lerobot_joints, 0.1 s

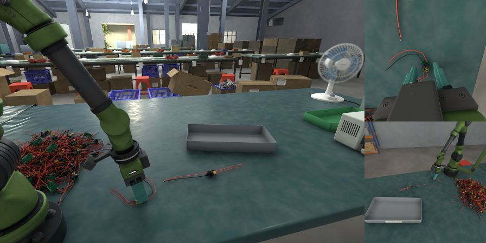R joints 35 8 4 145 -9 20 2, 229 -143 789, 13 -9 -99, -57 -82 0, 43. Camera -55 -455 1175, 78 48 -40, 52 -85 0
{"j1.pos": 35.0, "j2.pos": 8.2, "j3.pos": 3.7, "j4.pos": 145.4, "j5.pos": -9.0, "j6.pos": 20.0, "j7.pos": 1.9, "grip.pos": 45}

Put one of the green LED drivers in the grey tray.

{"j1.pos": 33.5, "j2.pos": 11.3, "j3.pos": 2.7, "j4.pos": 145.3, "j5.pos": -9.3, "j6.pos": 15.6, "j7.pos": 5.3, "grip.pos": 45}
